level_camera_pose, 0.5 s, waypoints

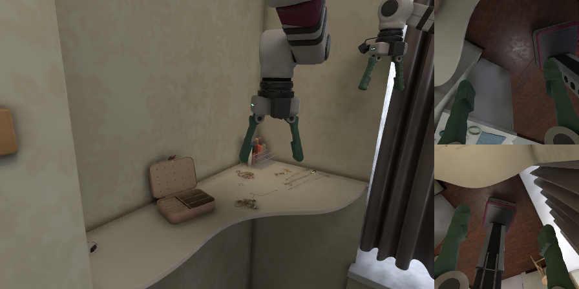R 491 37 812, 0 100 0, 99 0 11, 100. L 114 167 525, 0 100 0, 99 0 11, 100. Camera 402, 0 27 96, 100 -1 0
R623509453500600500599500511100 L529542381500600500599500511100

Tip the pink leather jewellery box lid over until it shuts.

R623536453 L529569381
